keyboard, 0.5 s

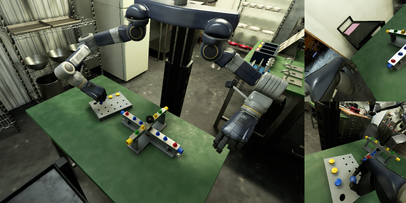R -248 595 715, 6 96 28, 98 0 -21, 9, tips 15 29 124, 16 62 126, 6 45 63, -10 43 56, -22 42 51. L 276 468 349, -1 100 0, 75 1 66, 37, tips 15 -21 125, 23 -72 125, 6 -73 125, -10 -40 66, -21 -39 60. Base. Camera 1527, 4 64 77, 100 -6 0

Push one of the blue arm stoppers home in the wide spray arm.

R> d21 f3 s5 k12 q16 j1 x9 thumb 1 0 1
